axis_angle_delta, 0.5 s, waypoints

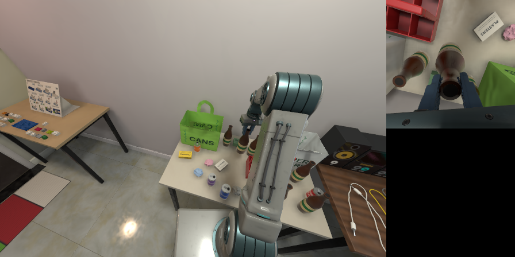R 552 -158 975, -4 0 -100, -7 100 0, 27. Base. Head 1 44. Camera 6 151 1528, 72 1 -69, 2 -100 0

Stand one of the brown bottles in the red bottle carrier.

position: -6.6 -8.2 -0.5; rotation: 0.01 0.08 -1.00 21.0; gripper: 1.4
base: 0.0 0.0 0.0
